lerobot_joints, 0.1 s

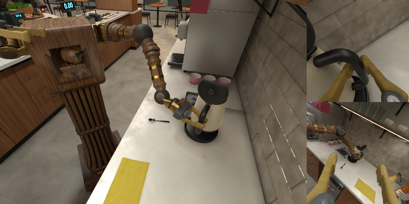R joints 146 61 61 129 -19 -16 129, 390 -65 512, 31 93 -19, 94 -28 17, 100. L joints 107 19 13 69 28 45 135, 732 424 178, 83 48 -29, 45 -88 -18, 15. Torso joints 547. Camera 1018 23 659, -67 38 -64, 48 88 1
{"right_j1.pos": 145.6, "right_j2.pos": 61.2, "right_j3.pos": 60.6, "right_j4.pos": 128.9, "right_j5.pos": -18.9, "right_j6.pos": -15.6, "right_j7.pos": 129.1, "right_grip.pos": 100, "left_j1.pos": 106.8, "left_j2.pos": 18.6, "left_j3.pos": 12.9, "left_j4.pos": 69.1, "left_j5.pos": 28.3, "left_j6.pos": 45.0, "left_j7.pos": 135.3, "left_grip.pos": 15, "t1.pos": 547.2}

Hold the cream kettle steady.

{"right_j1.pos": 145.9, "right_j2.pos": 61.6, "right_j3.pos": 60.4, "right_j4.pos": 129.2, "right_j5.pos": -19.0, "right_j6.pos": -15.6, "right_j7.pos": 129.2, "right_grip.pos": 100, "left_j1.pos": 107.6, "left_j2.pos": 18.0, "left_j3.pos": 11.8, "left_j4.pos": 69.8, "left_j5.pos": 29.6, "left_j6.pos": 45.5, "left_j7.pos": 132.7, "left_grip.pos": 0, "t1.pos": 547.5}
